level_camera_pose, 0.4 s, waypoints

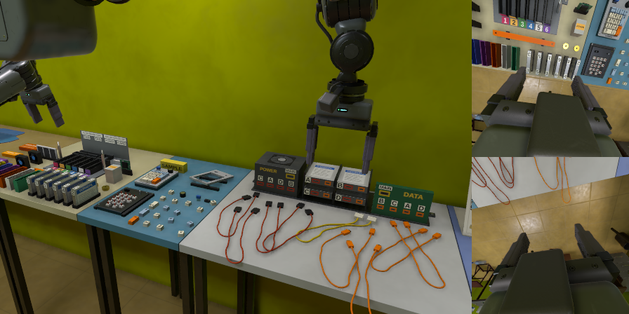R 201 251 623, 0 100 0, 91 0 -41, 94. L -631 317 1130, 11 97 24, 91 0 -40, 94. Base. Camera 593, 0 36 93, 100 -1 0
R550563406500600500591500459094 L342579533511597524591500460094 B500500500

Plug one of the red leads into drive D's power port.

R534585426500600501589501454094 L342579533511597523591500459094
